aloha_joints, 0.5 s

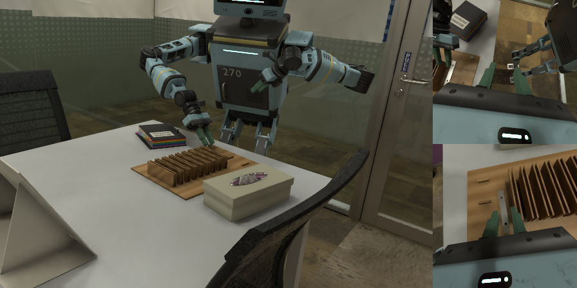R joints 108 22 -108 87 -99 22 -3, 564 41 71, 28 67 -69, 94 -33 6, 26. L joints 94 64 -59 128 -59 73 -49, 345 154 263, -23 -67 -71, -94 33 -1, 39. Torso joints 407. Base. Camera 1857 595 576, -87 -35 -34, -40 92 7
[1.637, 1.117, -1.038, 2.229, -1.024, 1.278, -0.864, 0.35, 1.880, 0.381, -1.893, 1.524, -1.732, 0.378, -0.051, 0.24, 0.407, 0.000, 0.000, 0.000]

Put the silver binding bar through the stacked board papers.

[1.640, 1.118, -1.036, 2.232, -1.023, 1.278, -0.860, 0.35, 1.871, 0.379, -1.881, 1.522, -1.772, 0.374, -0.030, 0.24, 0.406, 0.000, 0.000, 0.001]
